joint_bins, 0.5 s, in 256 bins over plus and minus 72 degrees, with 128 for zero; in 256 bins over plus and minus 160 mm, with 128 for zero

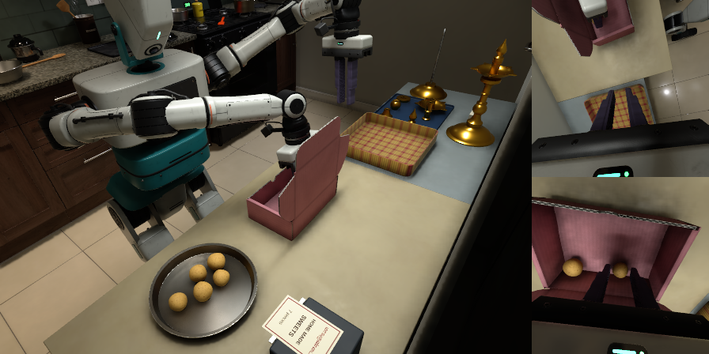R joints 106 -16 -107 55 -78 75 -115, 535 136 35, 26 2 -97, -7 100 1, 42. L joints 139 56 -118 85 -66 98 -70, 480 364 217, 14 -6 -99, -98 10 -15, 23. Torso joints 268. Camera 923 -416 613, -56 56 -60, 73 68 -5

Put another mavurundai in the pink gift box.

140 157 134 164 129 131 127 91 128 128 128 128 128 128 128 46 128
